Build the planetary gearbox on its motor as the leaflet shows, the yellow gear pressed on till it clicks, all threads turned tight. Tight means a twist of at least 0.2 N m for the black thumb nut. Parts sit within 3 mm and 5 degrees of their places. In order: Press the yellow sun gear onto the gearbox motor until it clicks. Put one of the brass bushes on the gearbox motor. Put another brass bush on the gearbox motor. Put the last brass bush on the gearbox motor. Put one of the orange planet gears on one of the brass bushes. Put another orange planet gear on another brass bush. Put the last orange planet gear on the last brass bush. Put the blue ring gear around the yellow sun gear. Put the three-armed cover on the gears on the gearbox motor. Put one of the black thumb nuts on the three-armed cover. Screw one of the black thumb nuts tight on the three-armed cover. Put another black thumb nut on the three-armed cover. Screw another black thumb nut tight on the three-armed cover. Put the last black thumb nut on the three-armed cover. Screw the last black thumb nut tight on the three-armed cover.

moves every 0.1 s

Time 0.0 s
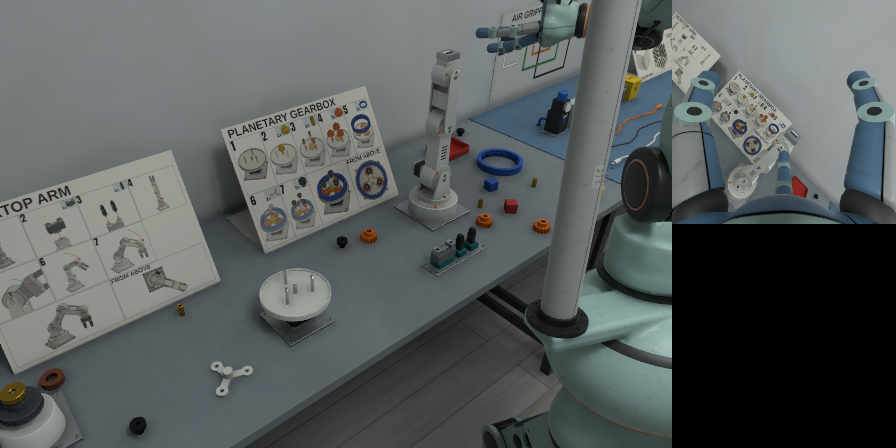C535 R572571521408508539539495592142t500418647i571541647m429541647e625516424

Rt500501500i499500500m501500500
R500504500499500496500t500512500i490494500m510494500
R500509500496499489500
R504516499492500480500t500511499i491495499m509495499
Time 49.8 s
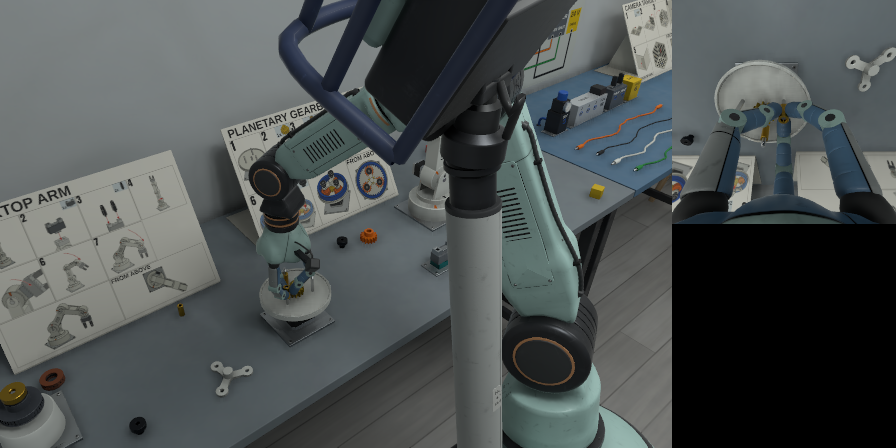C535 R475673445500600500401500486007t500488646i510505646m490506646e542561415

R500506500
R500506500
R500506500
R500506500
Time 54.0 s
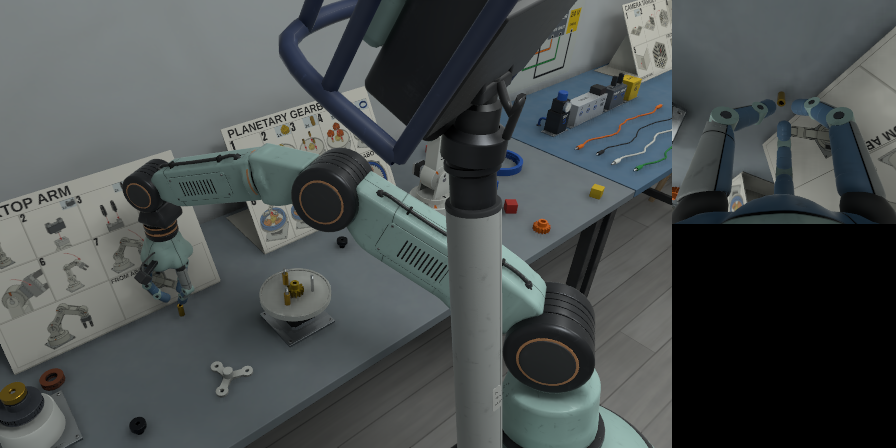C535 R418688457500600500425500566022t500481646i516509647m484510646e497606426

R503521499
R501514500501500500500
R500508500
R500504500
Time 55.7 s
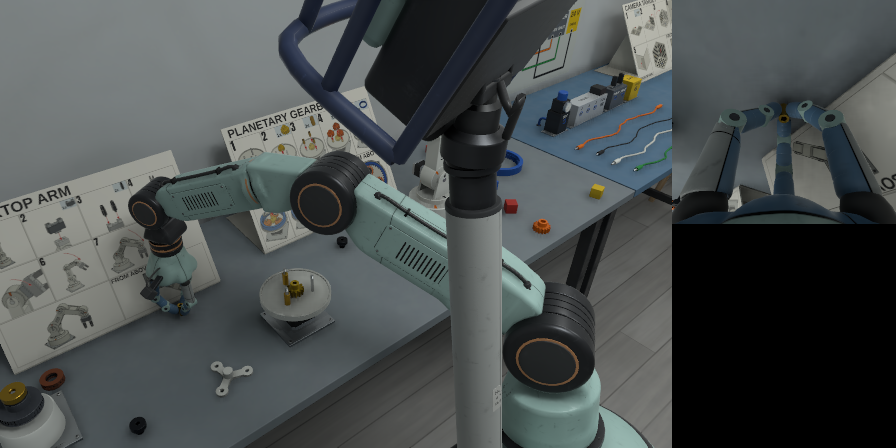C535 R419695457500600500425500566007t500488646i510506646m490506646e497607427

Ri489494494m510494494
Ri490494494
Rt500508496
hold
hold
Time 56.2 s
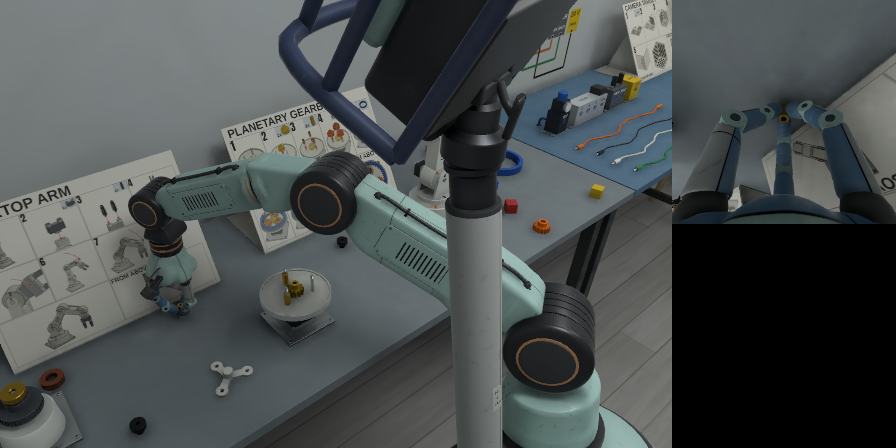C535 R419695457500600500425500566007t500489646i510506646m490506646e497607427

R500491500
R500480500
R501462499501496502500
R504448499502491505500
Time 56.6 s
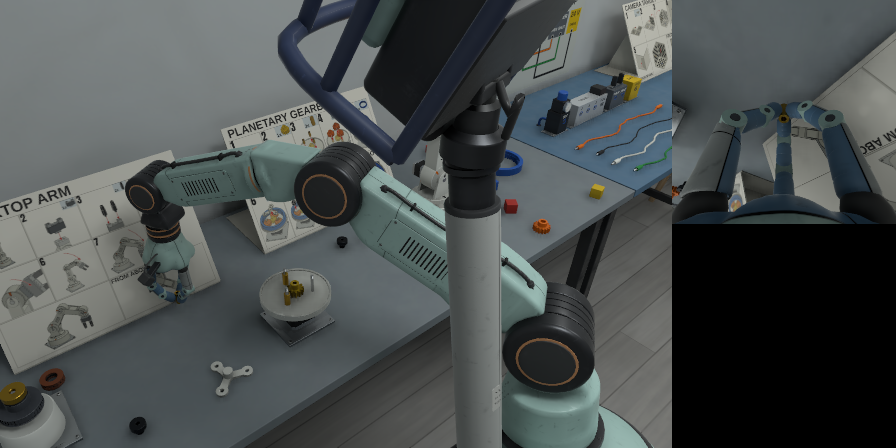C535 R419683457498600501422497563007t500489646i510506646m490506646e499603426

R514441499506487511500
R525445498510485516500
R538451497513484519500
R547460497514484518500
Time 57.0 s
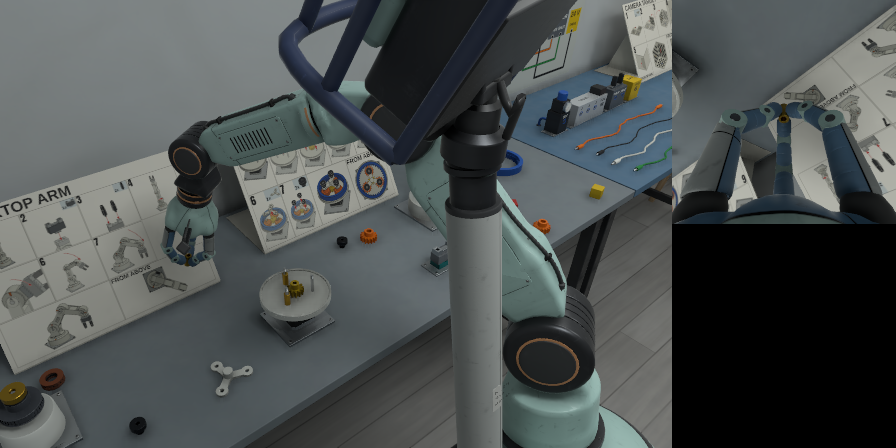C535 R430660457471595514414468541007t500489646i510506646m490506646e521574420

R554470497514484513500
R557479497511485505500
R559486498505485492500
R559493498499485481500
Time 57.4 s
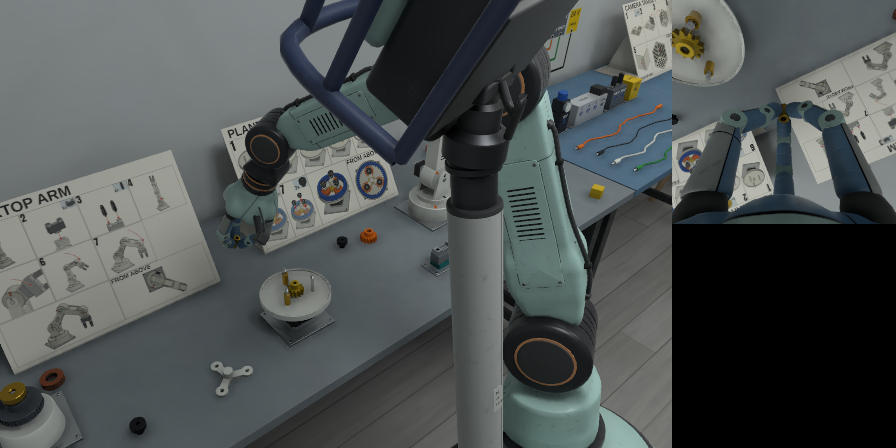C535 R455651456467593518408464515007t500489646i510506646m490506646e548558412

R557501499495484476500
R555508499493484476500
R550514499492485479500
R540518500493488484500
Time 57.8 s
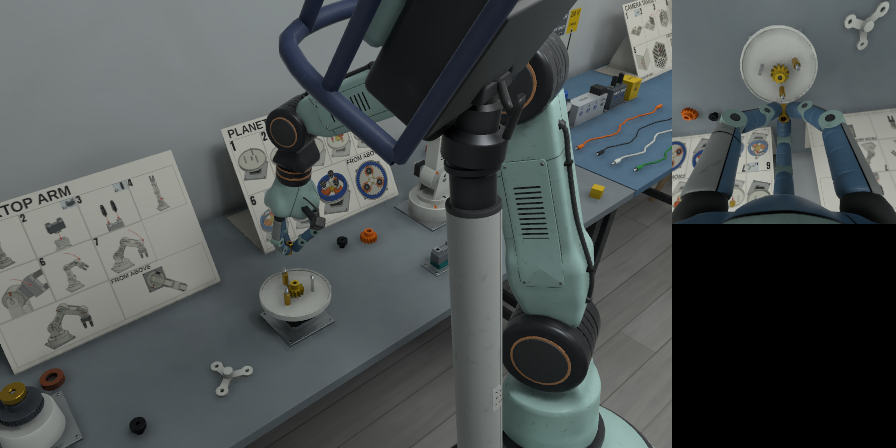C535 R479655455493600504400493495007t500489646i510506646m490506646e552557411

R530520500495491490500
R520519499497493494500
R510517499
R502514500
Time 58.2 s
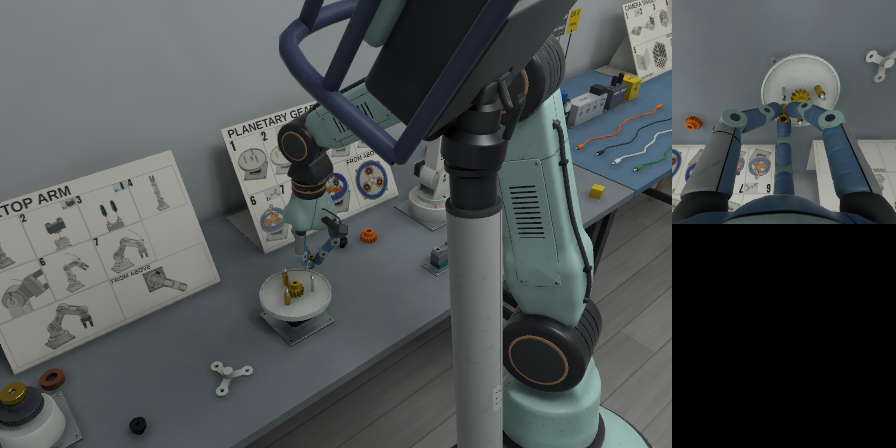C535 R486662455500600500401500486007t500489646i510506646m490506646e552557413

R500510500
R500505500
R500503500
hold
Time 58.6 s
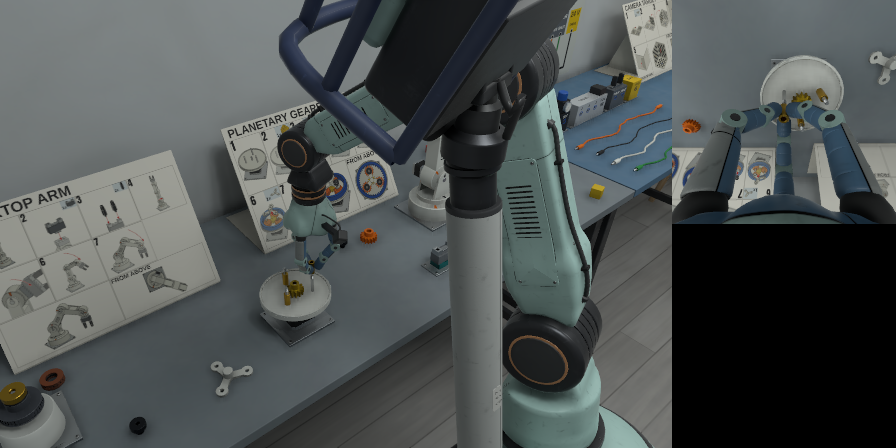C535 R486665455500600500401500486007t500489646i510506646m490506646e550558414

hold
Rt500509495m509494495
hold
hold
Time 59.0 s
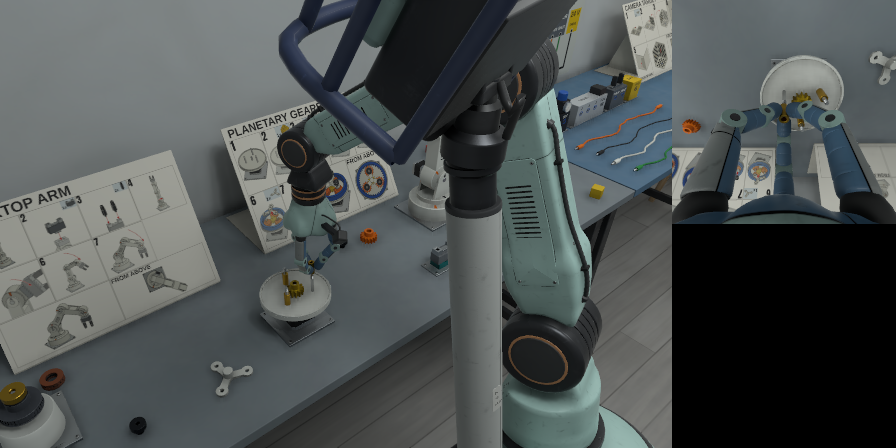C535 R486665455500600500401500487007t500489646i510506646m490506646e550558414

hold
R500501500
R500503500
R501504499
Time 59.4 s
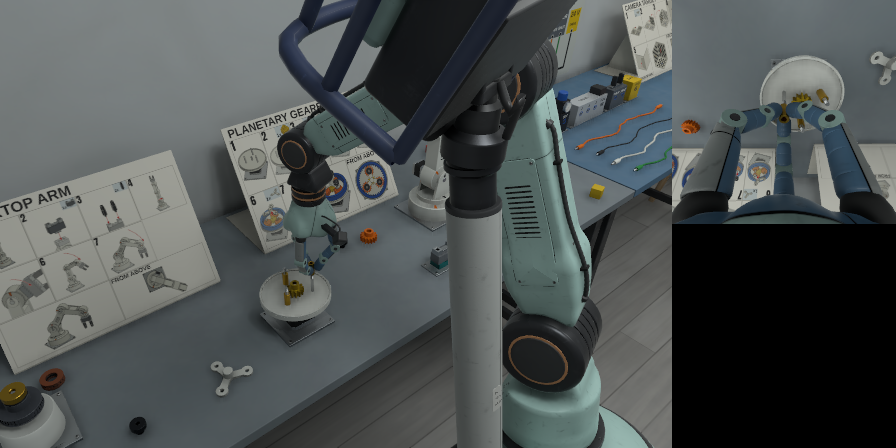C535 R486666455500600500401500487007t500489646i510506646m490506646e550558414

R501505499
R500505500
R500506500
R500506500
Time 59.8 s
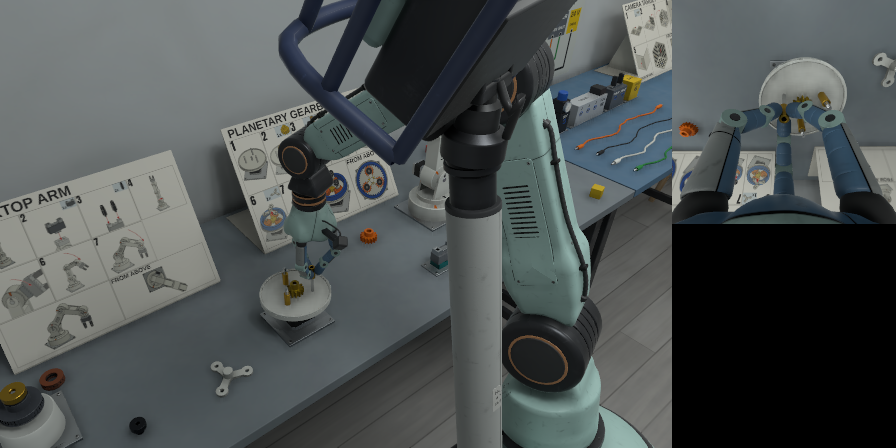C535 R486668454500600500401500486007t500489646i510506646m490506646e549559414

R500506500
R500506500
R500505500
R500505500
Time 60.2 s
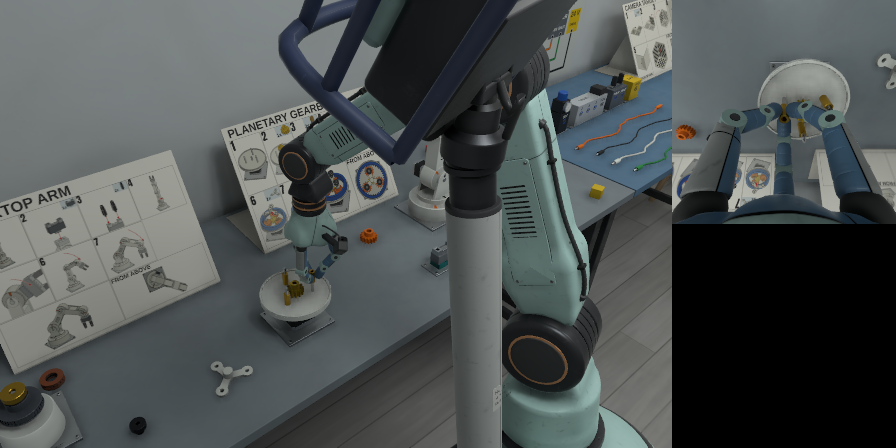C535 R486670454500600500401500486007t500489646i510506646m490506646e548559415

R500505500
R500506500
R500506500
R500506500
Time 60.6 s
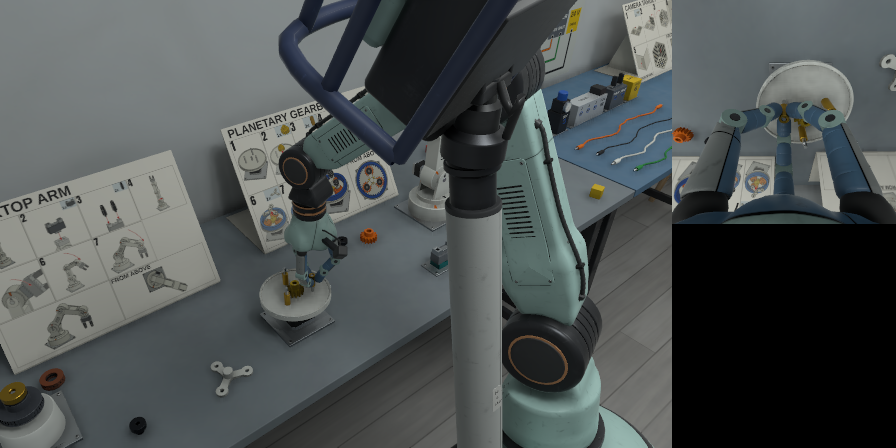C535 R486673454500600500401500486007t500489646i510506646m490506646e547560416

R500506500
R500506500
R500505500
R500505500
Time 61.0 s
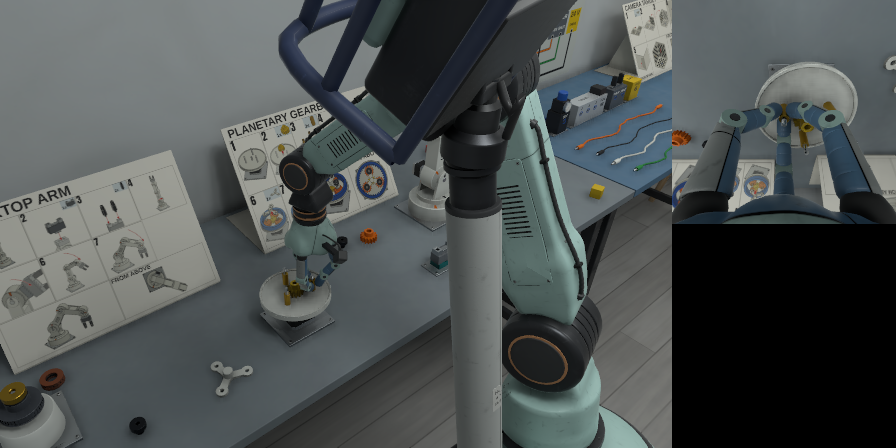C535 R486676454500600500401500486007t500489646i510506646m490506646e546560417

R500505500
hold
R500501500
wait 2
R500500500t500504498i495497497m505497497
R500499500t500499500i499500500m501500500
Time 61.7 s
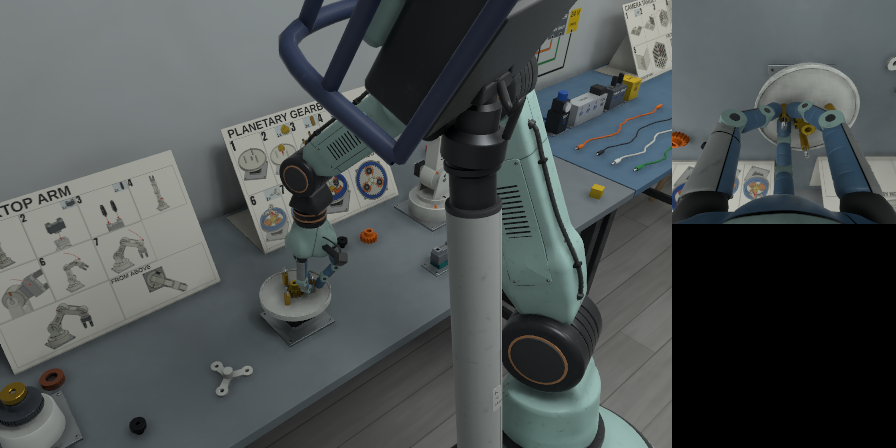C535 R486676454500600500401500486007t500489646i510506646m490506646e545561417

R500498500t500498500i502501500m498501500
R500496500t500496500i503502500m496502500
R500486500t500490500i510505500m491505500
R502475501500500501500t500490500i509505500m491505500
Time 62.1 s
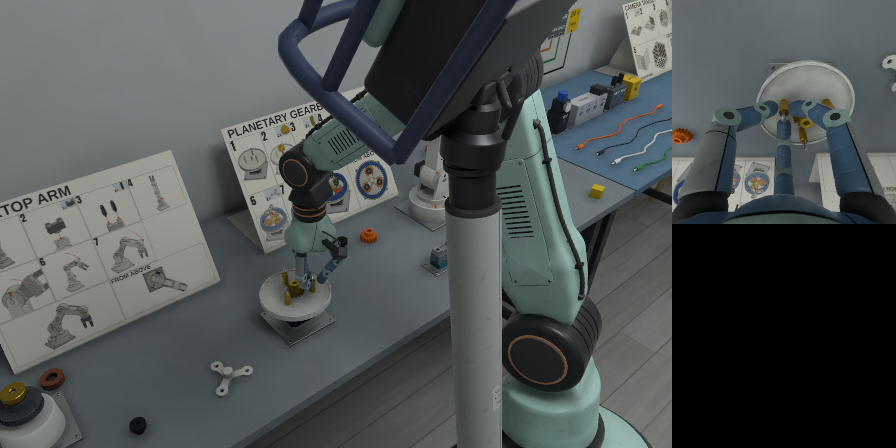C535 R486672455500600500401500486021t500481646i515509647m484509646e547560416

R509463508503501504500m494504500
R519456516507503508500
R530461526513504514500
R538472535519505517500
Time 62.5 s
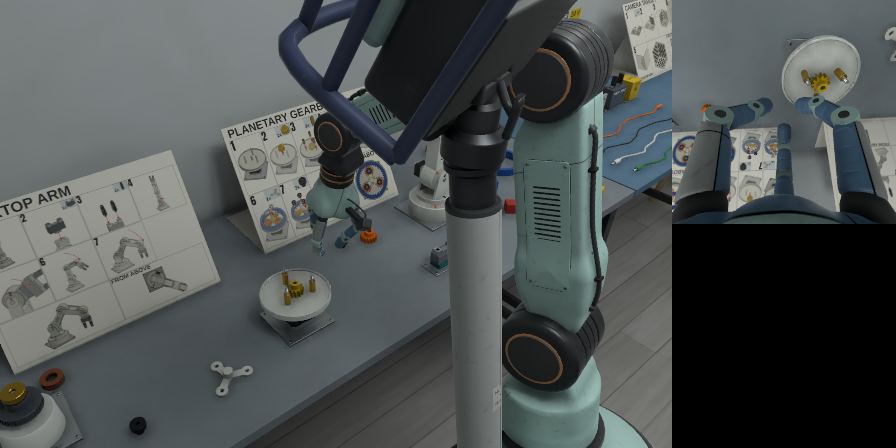C535 R495655464484598515402486490031t500476646i520512647m480512646e562554406

R543481540523505517500
R546487540523506515500
R546491539518506508500
R547493542514507501500
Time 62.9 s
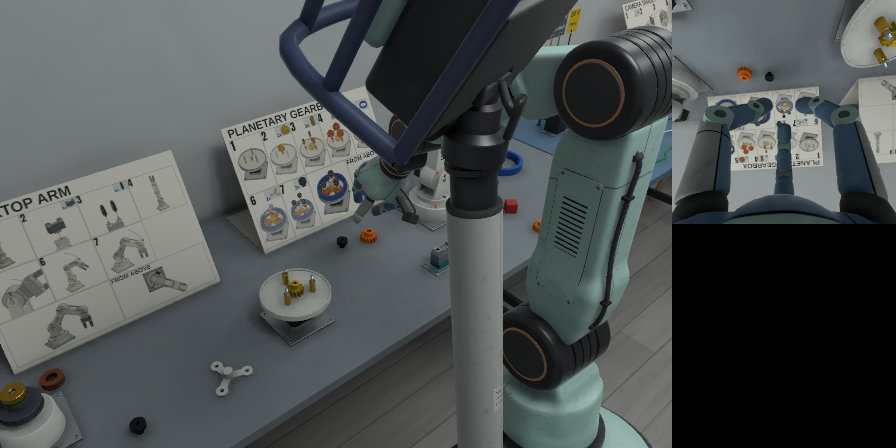C535 R515649482470585543405471491031t500476646i520512647m480512646e573552391

R546496543509507496500
R547498543505507494500
R549499540505507495500
R552500537507507495500
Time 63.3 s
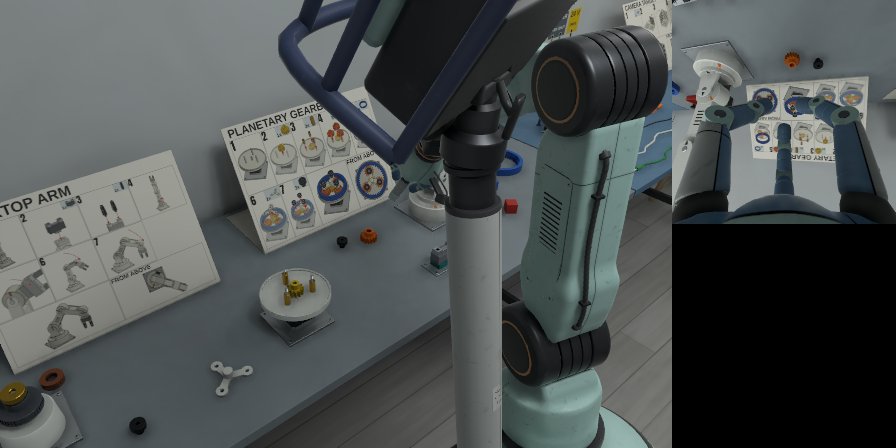C535 R535648500480582553403477498031t500476646i520512647m480512646e568552392

R555501530507508495500
R557503524506508494500
R560505520504507493500
R561507518502507493500
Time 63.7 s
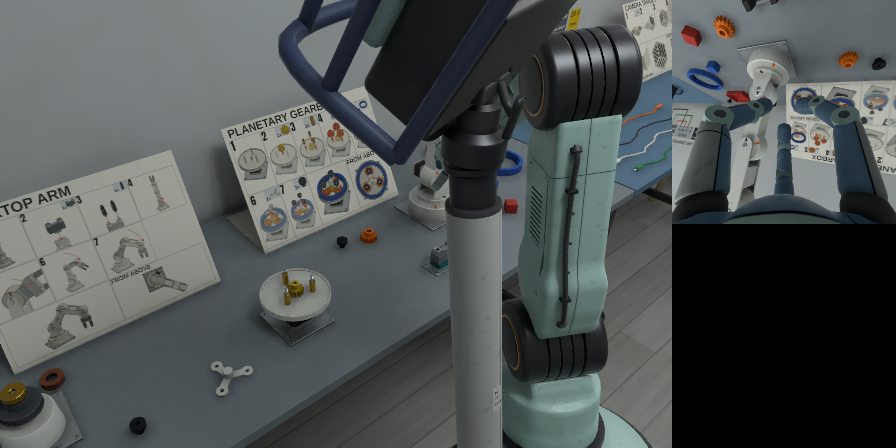C535 R560649510492579560401485506031t500476646i520512647m480512646e564553396

R561509518497508493500
R559511521491507494500
R553516530483506496500
R544523538475506498500
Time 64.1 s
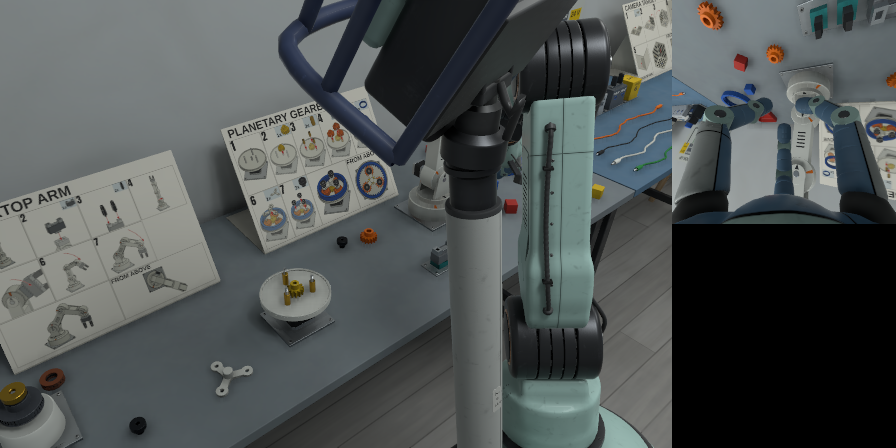C535 R584654520502589545402493517031t500476646i520512647m480512646e564555413

R529533542471505500500
R515542542472505502500
R505544532477505502500
R501543520482504502500
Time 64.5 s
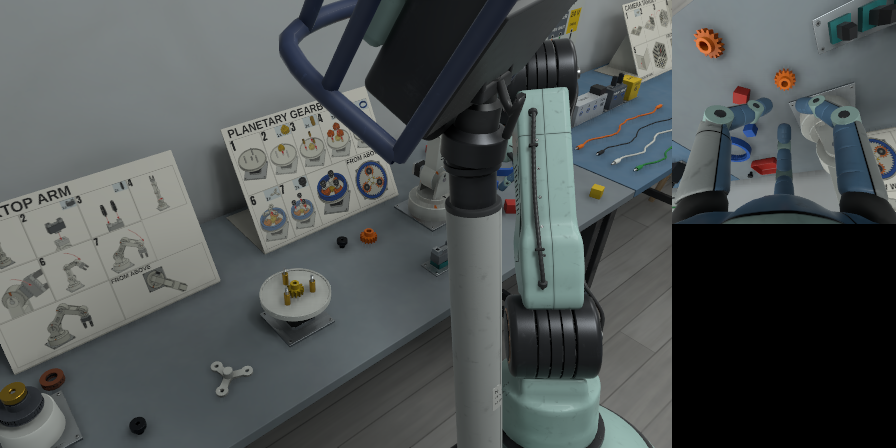C535 R590672534501600507403499526031t500476646i520512647m480512646e572572448

R500535510490502502500
R500528504496502501500
R499521501499501500500
R499514500
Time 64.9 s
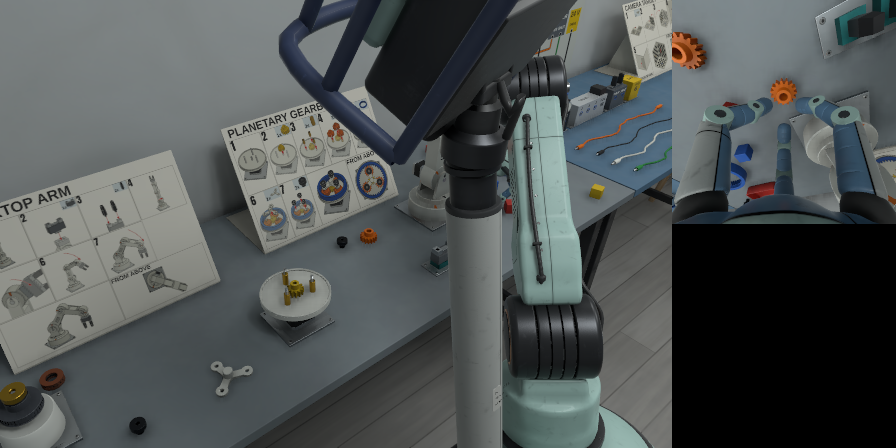C535 R590684536500600500404500528031t500476646i520512647m480512646e574581459

R500509500
R500505500
R500503500
R500502500
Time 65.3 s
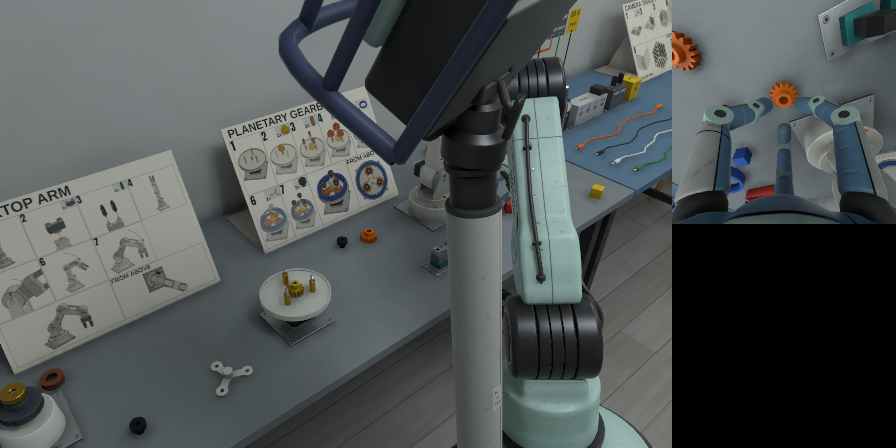C535 R590686536500600500404500528031t500476646i520512647m480512646e574582460

hold
hold
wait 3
R501508499
R501515498
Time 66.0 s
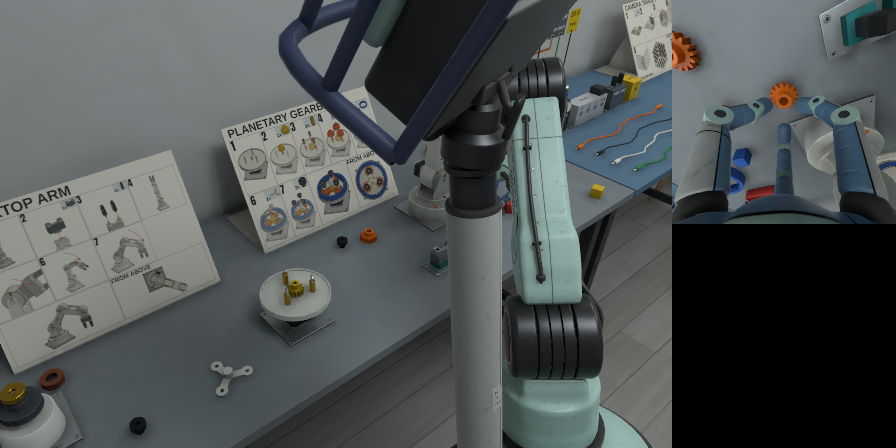C535 R590687535500600500404500528031t500476646i520512647m480512646e574582460

R501516498
R500512499
R500507500
R500504500
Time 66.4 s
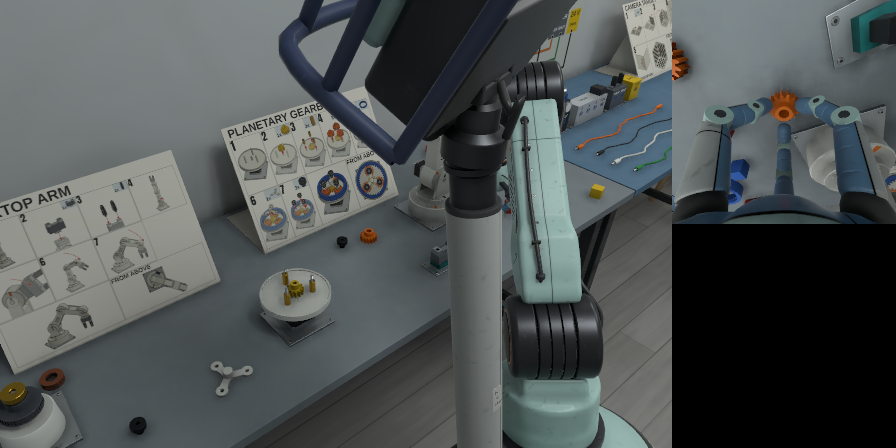C535 R590692535500600500404500528031t500476646i520512647m480512646e574584462

hold
R500500500
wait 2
Rt500504500i495497500m504497500
hold
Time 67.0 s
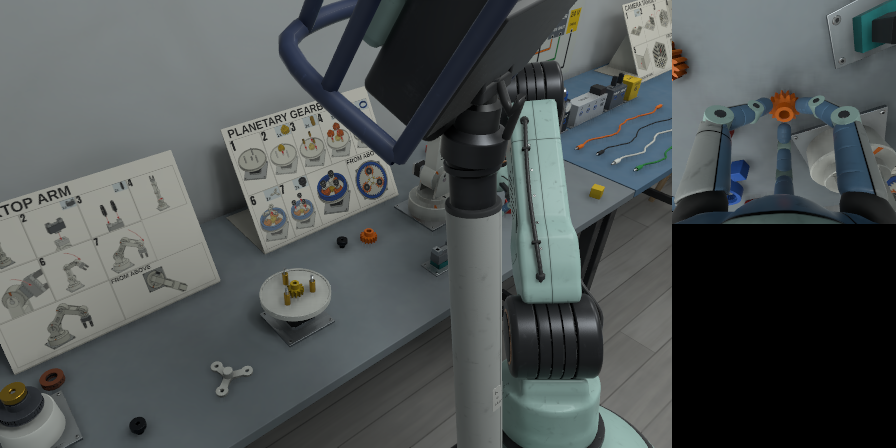C535 R590693535500600500404500528030t500477646i520512647m480512646e574584462

Rt500504500
Rt500504500i495497500m504498500
Rt500504500i495497500m504498500
Rt500504500m504498500
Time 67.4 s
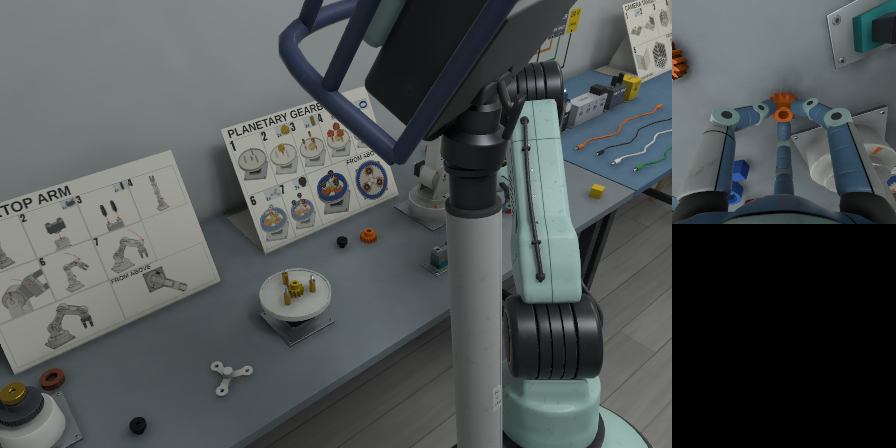C535 R590693535500600500404500528019t500482646i515509647m485509647e574584462

Rt500501499i497498498m503498498
Rt500505497i492495495m508495495
Rt500509496i487492492m513493493
Rt500510495i486492492m513493493
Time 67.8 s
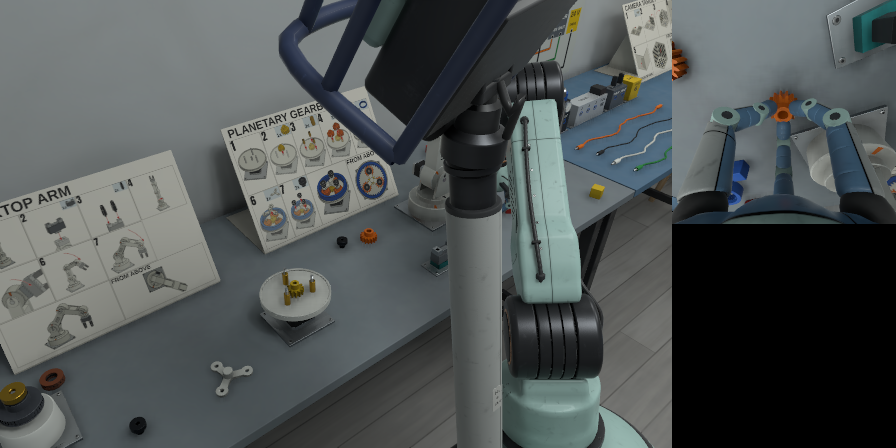C535 R590693535500600500404500528017t500483646i514507646m486508646e574584462

hold
hold
R500490500
R500478499
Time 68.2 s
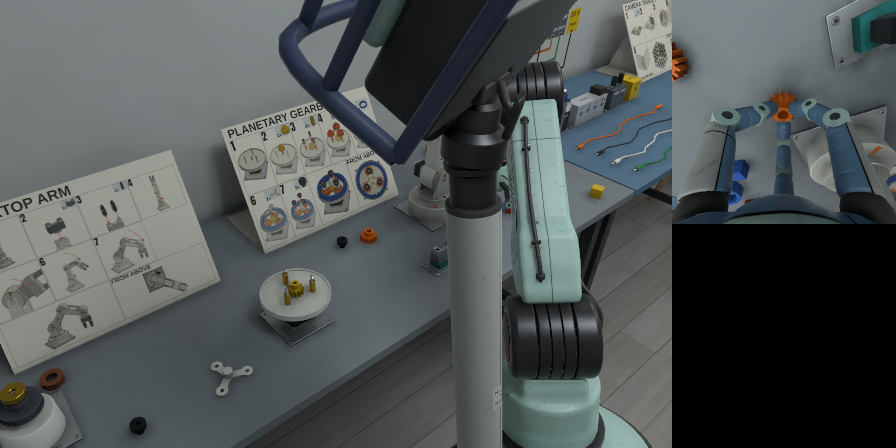C535 R590691535500600500404500528016t500483646i513507646m486508646e574584461

R500461498503499500500
R500447495507498499500
R499443485515497498500
R497446475523496497500
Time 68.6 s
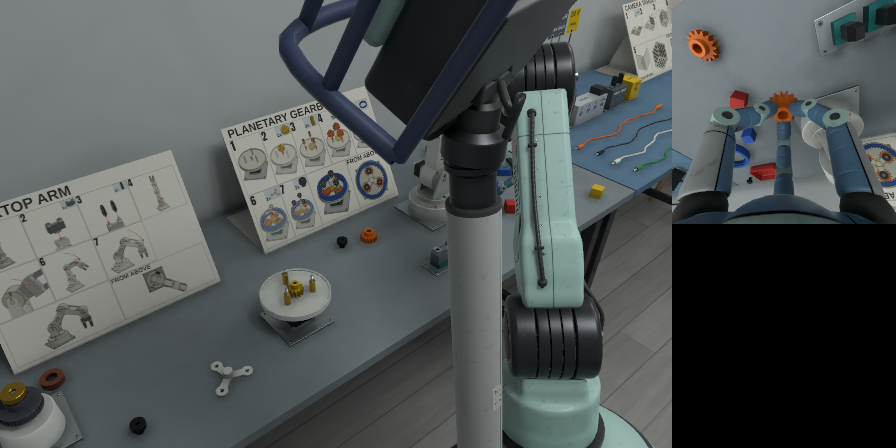C535 R590671533501599513403498525016t500483646i513507646m486508646e572571447

R491453464526496496500
R482462459526496497500
R468473462524495499500
R456482468521495501500
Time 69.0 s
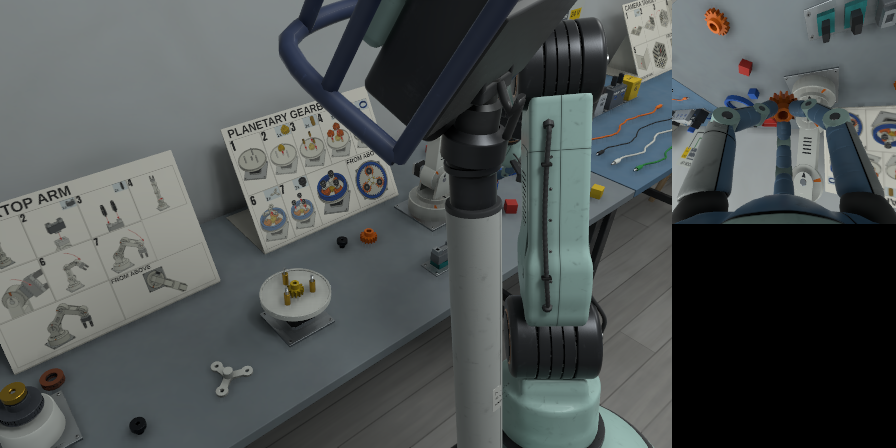C535 R582653518503586550402494516016t500483646i513507646m486508646e564555412

R450489476513494504500
R445492481505494506500
R443494485500493506500
R442495486498493507500
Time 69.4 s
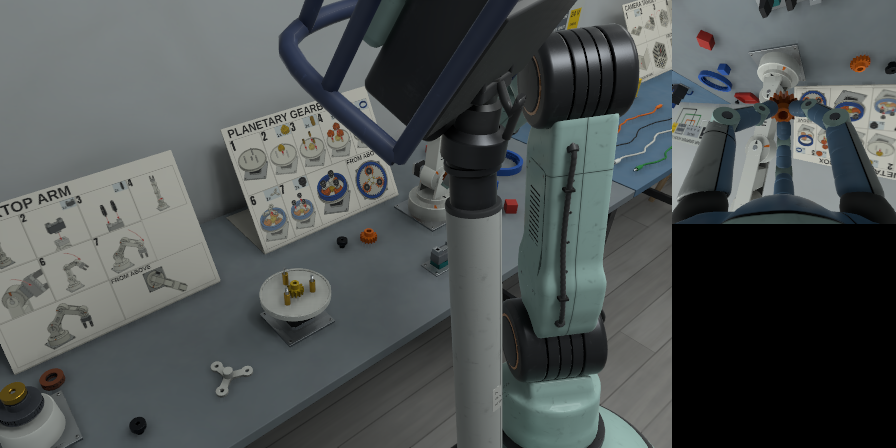C535 R558649509493579561401486507016t500483646i513507646m486508646e564553397

R442496485498493507500
R443497482498493507500
R444499477497493507500
R446500473496493506500
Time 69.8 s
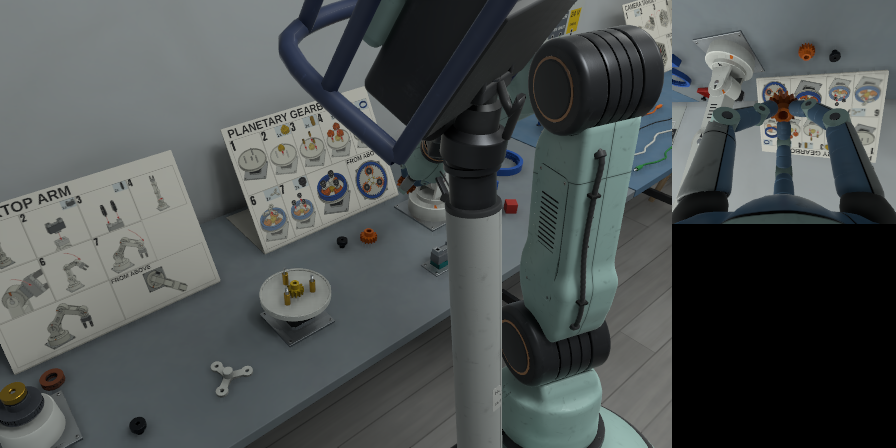C535 R534648501480579557403477498016t500483646i513507646m486508646e567552393

R448501469496492506500
R449503466495492506500
R450504466492493503500
R449505467487493500500
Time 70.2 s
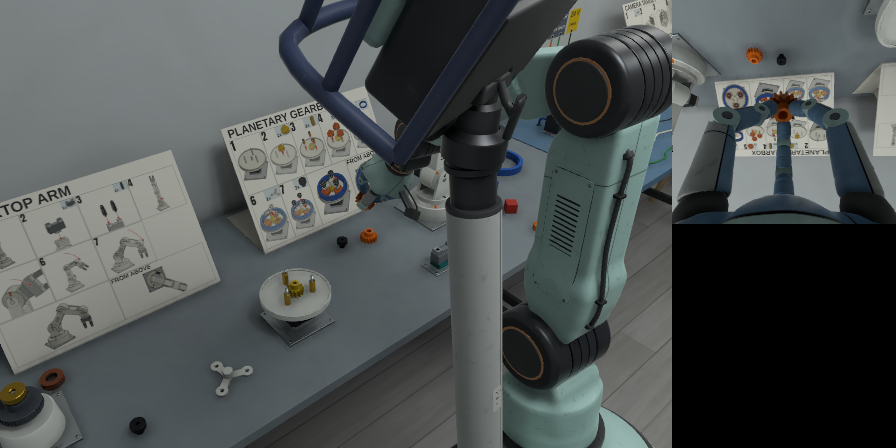C535 R512649486469581549405470490016t500483646i513507646m486508646e572552393

R448507468481494494500
R448508470477494488500
R447511471477494484500
R449513472478495482500
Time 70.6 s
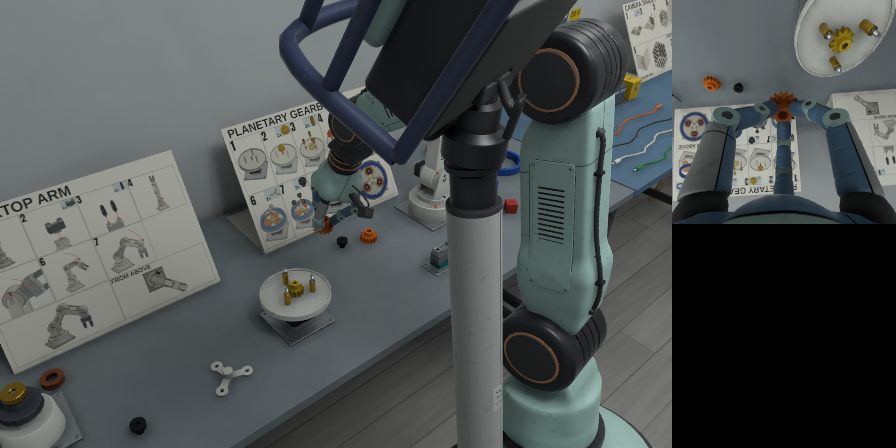C535 R490652472480596521402482489016t500483646i513507646m486508646e562554407

R456515474482496484500
R464518477487496487500
R475519484492497491500
R484519491496498496500
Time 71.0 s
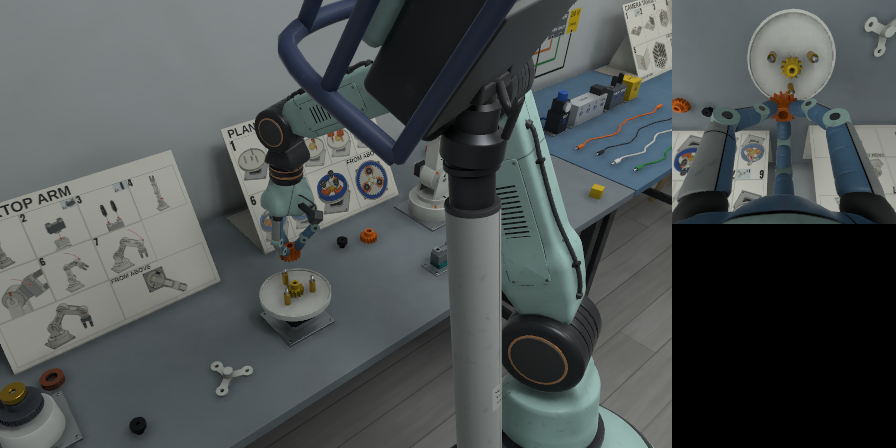C535 R475660461499600501401499486016t500483646i513507646m486508646e543562418

R493517496
R498513499
R500509500500500500500
R500506500
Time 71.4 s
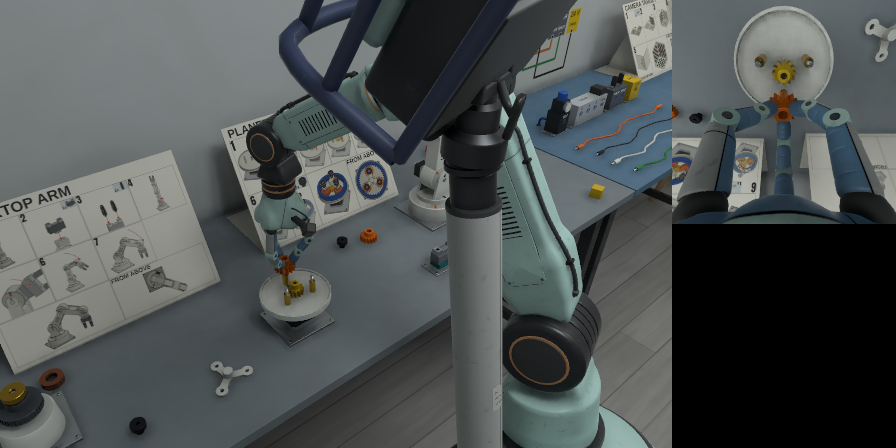C535 R473666460500600499401500485016t500483646i513507646m486508646e540564420

R500504500
hold
hold
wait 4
R500501500
